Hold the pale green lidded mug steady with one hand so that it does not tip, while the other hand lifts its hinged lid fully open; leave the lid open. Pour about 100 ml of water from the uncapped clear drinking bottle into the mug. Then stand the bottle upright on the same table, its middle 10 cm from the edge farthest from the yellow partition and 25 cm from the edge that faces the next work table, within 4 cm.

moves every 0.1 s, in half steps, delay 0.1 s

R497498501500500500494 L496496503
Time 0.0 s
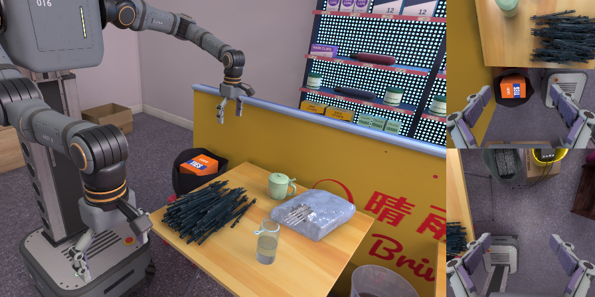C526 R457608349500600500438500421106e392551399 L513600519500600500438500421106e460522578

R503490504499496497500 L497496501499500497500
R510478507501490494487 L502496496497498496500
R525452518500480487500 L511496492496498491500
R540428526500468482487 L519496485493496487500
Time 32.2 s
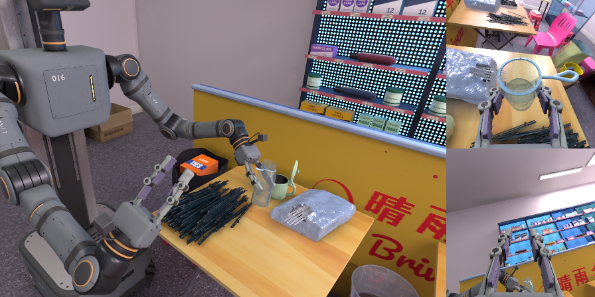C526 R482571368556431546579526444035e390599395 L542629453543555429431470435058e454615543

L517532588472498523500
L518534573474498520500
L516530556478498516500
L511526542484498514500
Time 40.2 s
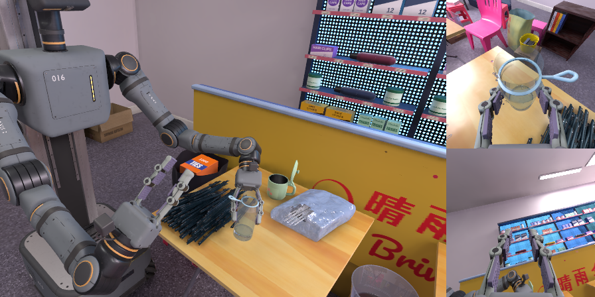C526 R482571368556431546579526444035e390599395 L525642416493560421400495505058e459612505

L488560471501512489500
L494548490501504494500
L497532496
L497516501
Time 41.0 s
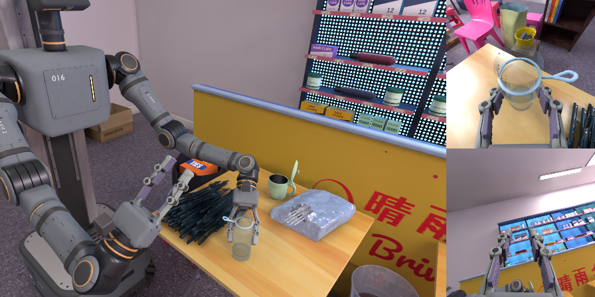C526 R482571368556431546579526444035e390599395 L523652412492561421401500510058e459611500

L499498502500500500524
hold
hold
hold
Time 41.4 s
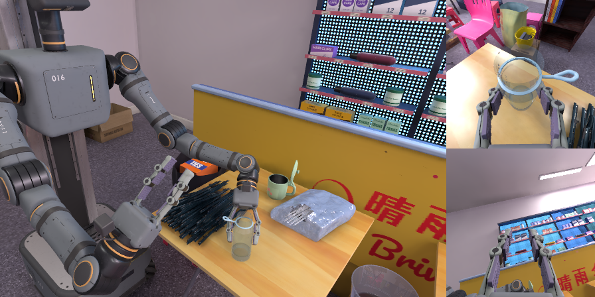C526 R482571368556431546579526444035e390599395 L523652412492561421401500510072e459611500

hold
hold
L497494505500500500524
L500484513
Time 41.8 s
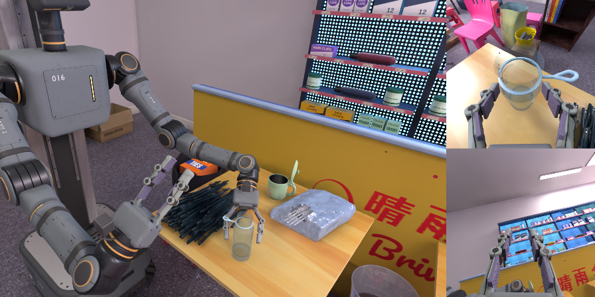C526 R482571368556431546579526444035e390599395 L523652412492561421401500510087e459611501

L501468528
L503446545
L504428556
L504414556
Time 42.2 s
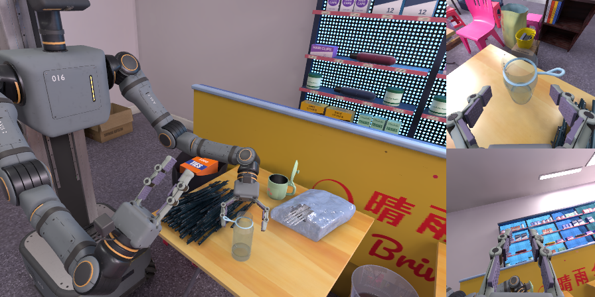C526 R482571368556431546579526444035e390599395 L524644419493561421400501510106e459613507

L501414548
L503422538
L501440528
L501458519
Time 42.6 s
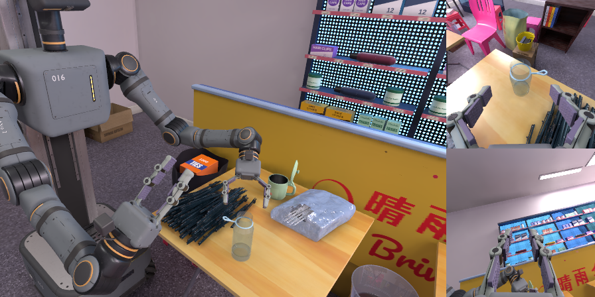C526 R482571368556431546579526444035e390599395 L525631427493561421400501509106e461612513

L498474512
L499486506
hold
hold
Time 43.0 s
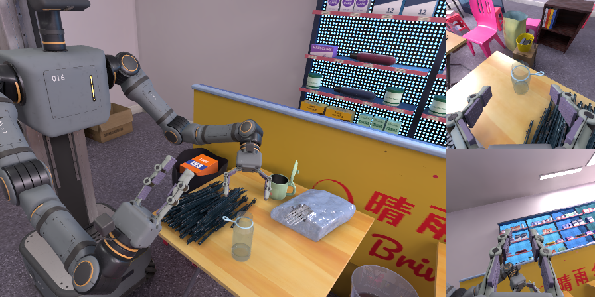C526 R482571368556431546579526444035e390599395 L525628428492561421400500510106e462612514

hold
hold
hold
hold
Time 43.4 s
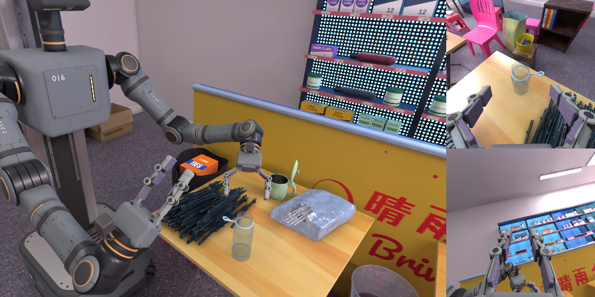C526 R482571368556431546579526444035e390599395 L525628428492561421400500510106e462612514

hold
hold
hold
hold
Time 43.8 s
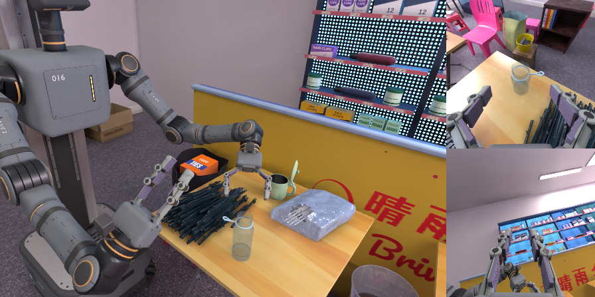C526 R482571368556431546579526444035e390599395 L525628428492561421400500510106e462612514

hold
hold
hold
hold
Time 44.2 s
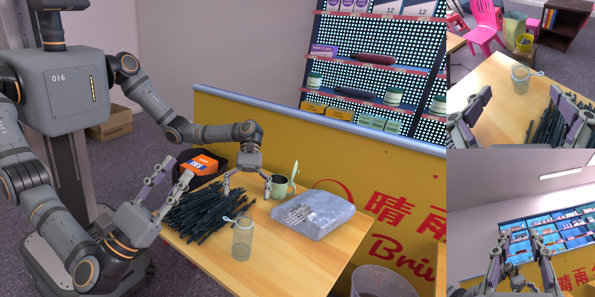C526 R482571368556431546579526444035e390599395 L525628428492561421400500510106e462612514

hold
hold
hold
hold
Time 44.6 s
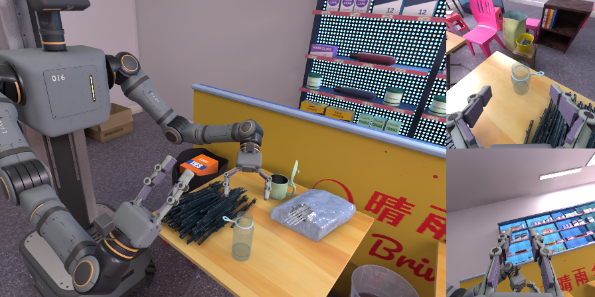C526 R482571368556431546579526444035e390599395 L525628428492561421401500510106e462612514

done
